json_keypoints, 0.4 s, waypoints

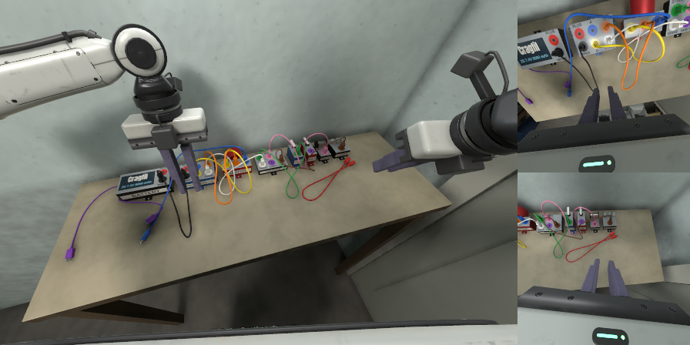R 410 -289 1036, 47 0 -88, 0 -100 0, 21. L 407 143 992, -19 -3 -98, 15 -99 0, 21. Base. Head -2 50. Camera 147 -3 1338, 65 -3 -76, -4 -100 0
{"right": {"points": [353.4, -289.2, 1141.8, 410.4, -268.3, 1036.2, 410.4, -309.1, 1036.1]}, "left": {"points": [429.6, 147.1, 1109.4, 409.8, 123.2, 991.7, 403.7, 163.6, 991.6]}, "base": [0.0, 0.0, 0.000], "head": [-0.040, 0.869]}

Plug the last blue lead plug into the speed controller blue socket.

{"right": {"points": [353.4, -289.3, 1141.4, 410.3, -268.5, 1035.8, 410.3, -309.4, 1035.7]}, "left": {"points": [440.5, 218.5, 1070.3, 376.4, 207.7, 967.4, 382.6, 248.0, 967.4]}}
